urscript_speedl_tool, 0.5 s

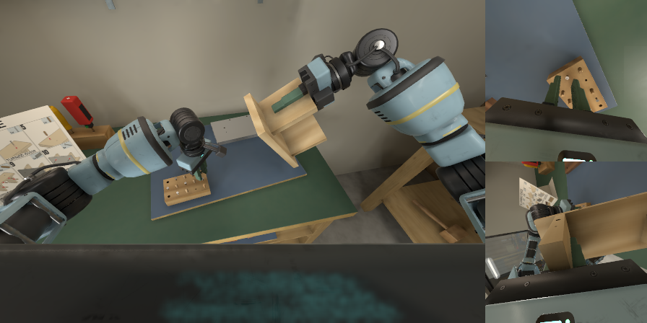R 90 259 382, -82 56 -10, 51 80 31, 18. L -142 503 367, -1 100 1, -44 0 -90, 22. Base. Head 0 50. Camera 584, 0 77 64, 100 0 0

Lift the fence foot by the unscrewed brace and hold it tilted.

speedl(in_tool([-0.073, 0.044, -0.074, 1.11, 0.22, -0.02]), a=5) # right
rq_move(254) # right
speedl(in_tool([0.000, 0.000, 0.000, 0.00, 0.00, 0.00]), a=5) # left
rq_move(205) # left
set_base([0.000, 0.000, 0.000])
set_head([0.00, 0.00])
